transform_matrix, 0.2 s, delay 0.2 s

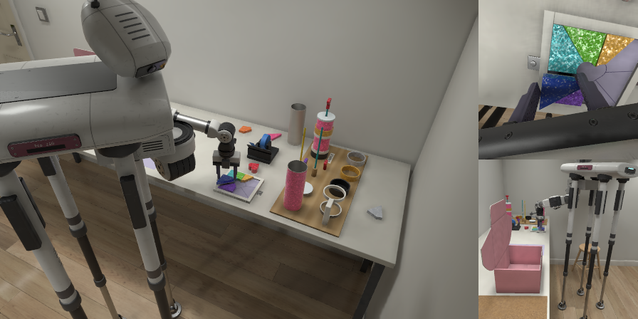R 461 223 49, 0 0 -100, 94 -35 0, 58. Base. Camera 195 -863 1003, 22 76 -61, 96 -28 0
matrix: 0.347 0.938 -0.004 0.461 0.938 -0.347 0.001 0.223 -0.001 -0.004 -1.000 0.049; gripper: 0.058
base: 0.000 0.000 0.000

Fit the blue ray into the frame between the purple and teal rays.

matrix: 0.347 0.938 -0.004 0.463 0.938 -0.347 0.001 0.223 0.000 -0.004 -1.000 0.040; gripper: 0.054
